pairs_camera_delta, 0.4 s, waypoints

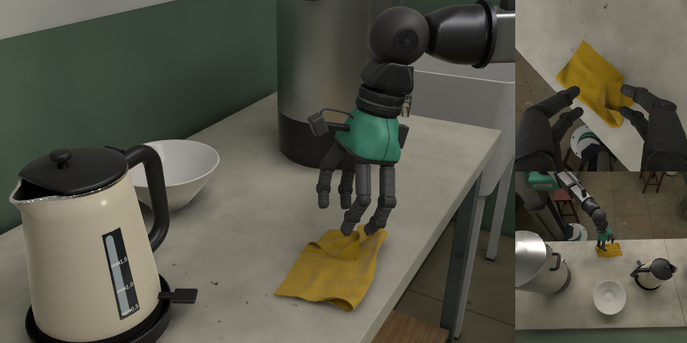R 125 57 767, -20 91 36, -30 -41 86, 59, tips 18 -38 147, 18 37 147, -18 37 147, -18 -37 147. Camera 479, -3 -90 -44

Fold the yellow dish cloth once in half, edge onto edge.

position x=-13 y=-2 z=+5 rotation rx=+0.2 ry=+8.5 rz=+4.2 grip=+35 thumb thumb_x=+0 thumb_y=-17 thumb_z=+0 index index_x=+0 index_y=+18 index_z=+0 middle middle_x=+0 middle_y=+18 middle_z=+0 ring ring_x=+0 ring_y=-18 ring_z=+0
